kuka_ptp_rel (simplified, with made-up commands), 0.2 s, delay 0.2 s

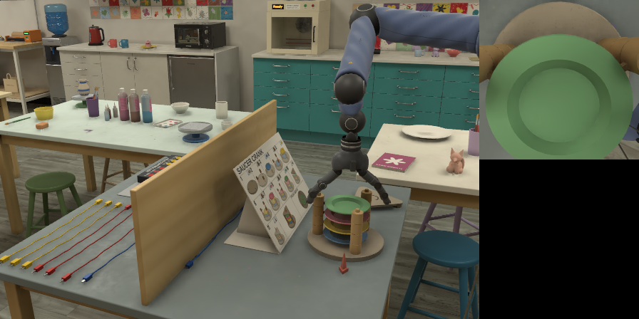R joints 97 26 -115 125 -69 -8 -17, 554 -62 143, 0 0 -100, -92 -39 0, 152, tips 0 -117 158, 15 117 161, -15 118 161. Torso joints 775. Base. Camera 312 1338 786, 37 -86 -34, -92 -39 -2

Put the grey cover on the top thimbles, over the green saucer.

PTP_REL {A1 1.34, A2 0.43, A3 0.94, A4 0.93, A5 -0.78, A6 1.50, A7 0.63}
GRIP(152.0)
SET_index({index_x 0.0, index_y 1.5, index_z -0.6})
SET_middle({middle_x 0.0, middle_y -2.6, middle_z 1.1})
